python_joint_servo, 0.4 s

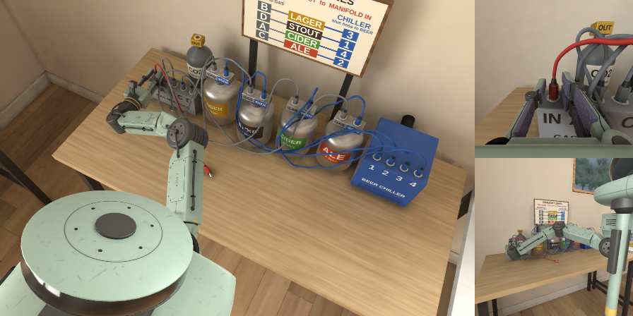R joints -21 105 -123 79 21 -87 -62, 823 491 907, 100 6 1, 6 -100 0, 28. Torso joints 574. Base. Camera 65 -249 1950, 47 23 -85, 46 -89 1
arm.servo_j([-0.368, 1.827, -2.155, 1.384, 0.372, -1.525, -1.073])
arm.gripper.move(0.028)
torso.move(0.574)
base.move(0.000, 0.000, 0.000)

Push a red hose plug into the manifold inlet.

arm.servo_j([-0.360, 1.837, -2.138, 1.418, 0.391, -1.546, -1.075])
